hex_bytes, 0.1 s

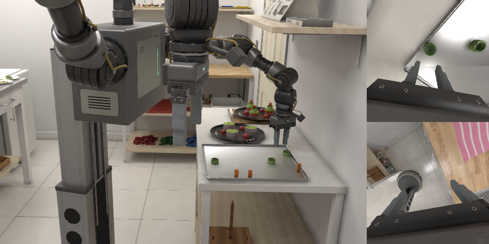R 12 219 656, 0 100 0, -25 0 -97, 110. L 432 590 1573, 0 100 0, -87 0 -49, 39. Base. Camera 1521, 0 30 95, 100 -2 0

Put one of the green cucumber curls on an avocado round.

8008008008008008000008697FC80E81A8047EEA44800800800
